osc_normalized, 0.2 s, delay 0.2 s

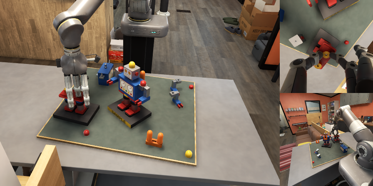R 726 -224 161, 0 1 -100, 96 29 0, 19, tips 0 -23 175, 30 95 176, 0 20 177, -30 96 176. Base. Camera 1499 43 752, -80 -1 -60, -4 100 5

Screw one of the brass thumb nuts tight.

[0.001, -0.002, 0.000, 0.000, 0.002, -0.660, 0.94, 0.000, 0.000, 0.000, 0.000, 0.000, 0.000, 0.000, 0.000, 0.000, 0.000, 0.000, 0.000, 0.000, 0.000, 0.000]
